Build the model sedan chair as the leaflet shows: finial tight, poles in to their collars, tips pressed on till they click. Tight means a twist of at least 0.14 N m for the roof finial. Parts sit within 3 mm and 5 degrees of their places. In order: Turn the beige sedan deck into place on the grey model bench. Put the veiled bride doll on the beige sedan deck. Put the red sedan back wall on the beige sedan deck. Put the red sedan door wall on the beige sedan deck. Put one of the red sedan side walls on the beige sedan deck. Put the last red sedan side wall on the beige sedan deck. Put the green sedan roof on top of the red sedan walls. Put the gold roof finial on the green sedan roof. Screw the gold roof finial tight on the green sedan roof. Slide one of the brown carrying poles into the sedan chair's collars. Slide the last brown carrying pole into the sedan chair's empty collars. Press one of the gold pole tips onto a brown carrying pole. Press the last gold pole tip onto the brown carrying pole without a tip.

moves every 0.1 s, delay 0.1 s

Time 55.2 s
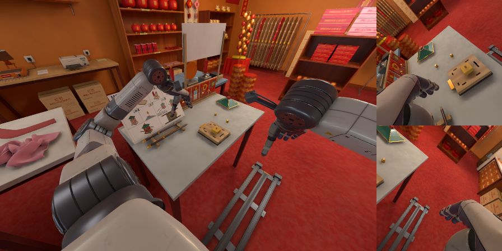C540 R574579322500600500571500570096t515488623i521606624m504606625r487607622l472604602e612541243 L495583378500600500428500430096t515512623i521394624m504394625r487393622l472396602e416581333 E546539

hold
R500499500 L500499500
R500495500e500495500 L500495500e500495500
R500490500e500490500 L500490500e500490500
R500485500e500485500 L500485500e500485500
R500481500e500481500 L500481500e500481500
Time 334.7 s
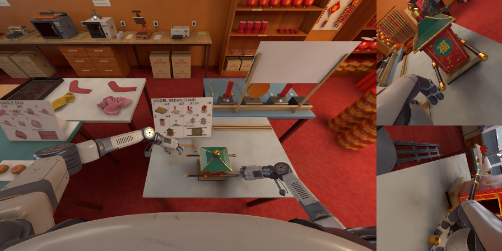C551 R589699314487587548404500474005t515532625i516560627m506544574r490540566l479539559e614618230 L482678337514599500401514499052t515487624i523420625m506420625r490460566l479461559e401597288 E500551

Rt503527489i505475488r500500497l501500497
Rt503529488i505474487m500500497
Rt502520492i503482492m500500497r500500497l501501497
Rt502511496i502489496m500500497r500500497
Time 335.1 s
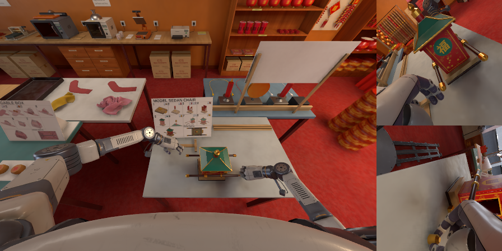C551 R589699314487587548404500474001t515535624i516557625m506544572r490540563l479539557e614618230 L482678337514599500401514499052t515487624i523420625m506420625r490460566l479461559e401597288 E500551

Rt501506498i501495498m500500497l500500498
Rt502509497i502492497m500500497r500500497l500500498
Rt500498502i499504503m500499505r500500505l500499505
hold
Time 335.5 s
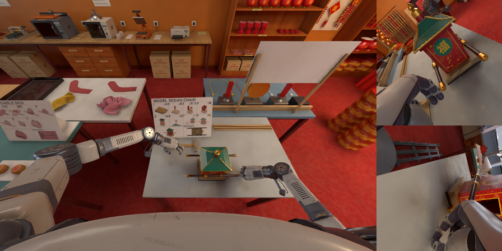C551 R589699314487587548404500474000t515541622i518551623m506544568r490540560l479540554e614618230 L482678337514599500401514499052t515487624i523420625m506420625r490460566l479461559e401597288 E500551

Rt500499502i499502502
Rt500502501i500497500
Rt500503501
Rt500503500i500496500
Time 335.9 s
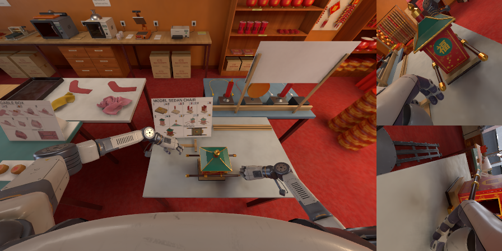C551 R589699314487587548404500474000t515540624i517553625m506543574r490540566l479539560e614618230 L482678337514599500401514499052t515487624i523420625m506420625r490460566l479461559e401597288 E500551

Rt501513495i502487495m500500498r500500498l500500498
Rt503524489i505477489m500500497r500500497
Rt503522491i504478490m500500497l501500497
Rt502512495i502488495m500500497r500500497l501501497
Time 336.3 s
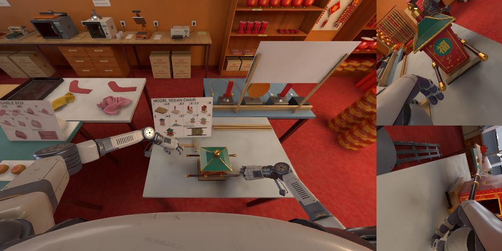C551 R589699314487587548404500474000t514542624i517551625m506543572r490540564l479539558e614618230 L482678337514599500401514499052t515487624i523420625m506420625r490460566l479461559e401597288 E500551

R500499500t502507497i502493497l501500498
R500494500t501499498i500500499m500500499r500500499l501500500
R501487500t500488500i499513501m500500503r500500502l500500502
R504479500t500481500i498520501m500500505r500501504l500500502
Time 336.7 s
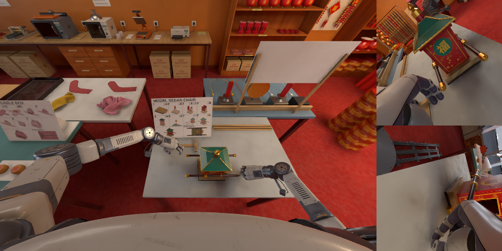C551 R589698314487587548404500474000t514540623i517552625m506543570r490540562l480539556e614617230 L482678337514599500401514499052t515487624i523420625m506420625r490460566l479461559e401597288 E500551

R507474500m500500503
R512472500m500500502r500500502l500500502
R513475500
R510485500t500500501
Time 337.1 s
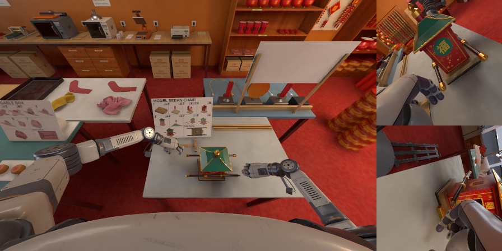C551 R593688314487587548404500474019t514523624i515571626m506543574r491541566l479539559e618613227 L482678337514599500401514499052t515487624i523420625m506420625r490460566l479461559e401597288 E500551

R504494500
hold
hold
R500497500499501501500
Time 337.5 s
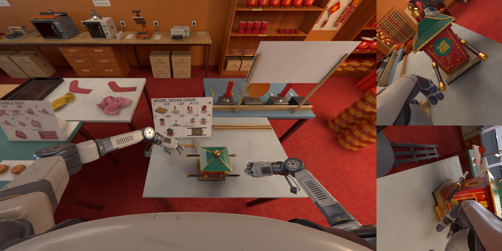C551 R594685314487587548404500474019t514523625i515571626m506543574r491540566l479539559e620611227 L482678337514599500401514499052t515487624i523420625m506420625r490460566l479461559e401597288 E500551

R499480499492508503500
R498460499485516506500
R498447499481521508500
R497446498481521510500
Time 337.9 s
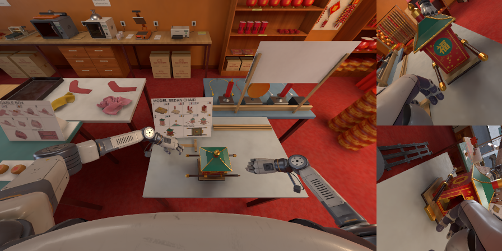C551 R594675314488592539401493487019t514523625i515571626m506543574r491540566l479539559e623608226 L482678337514599500401514499052t515487624i523420625m506420625r490460566l479461559e401597288 E500551

R498446498481521512500t501500500
R498446498482522514500e515477493
R499447498483522516500
R499447497485522517500
